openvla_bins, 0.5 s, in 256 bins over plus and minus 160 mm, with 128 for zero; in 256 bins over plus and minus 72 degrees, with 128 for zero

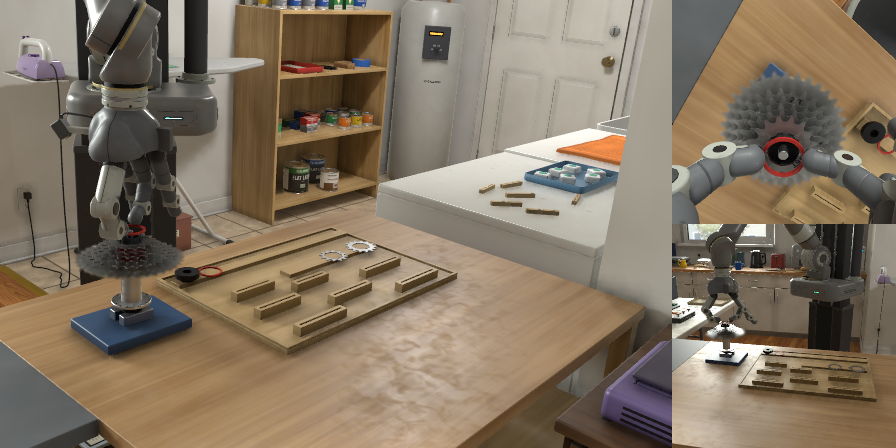R -297 6 1058, -7 94 32, 15 -31 94, 32, tips 0 -29 158, 30 104 171, 0 26 160, -30 109 170. Base. Camera 529, 7 -94 -32

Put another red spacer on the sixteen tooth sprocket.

127 133 129 129 128 128 29 128 128 128 128 128 128 128 128 128 128 128 128 128 128 128
